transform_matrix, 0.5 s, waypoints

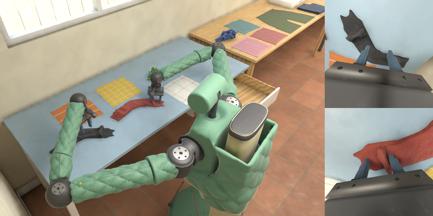R 606 -199 818, 5 4 -100, 80 60 6, 54. L 679 340 932, 0 0 -100, -7 100 0, 50. Base. Camera -353 895 2031, 48 -58 -66, -78 -63 -1
right matrix: -0.602 0.797 0.046 0.606 0.799 0.600 0.043 -0.199 0.007 0.062 -0.998 0.818; gripper: 0.054
left matrix: -0.998 -0.069 -0.003 0.679 -0.069 0.998 -0.004 0.340 0.003 -0.003 -1.000 0.932; gripper: 0.050
base: 0.000 0.000 0.000

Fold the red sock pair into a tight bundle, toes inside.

right matrix: -0.602 0.797 0.045 0.607 0.799 0.600 0.043 -0.199 0.007 0.062 -0.998 0.813
left matrix: -0.998 -0.069 -0.002 0.679 -0.069 0.998 -0.004 0.340 0.003 -0.003 -1.000 0.931
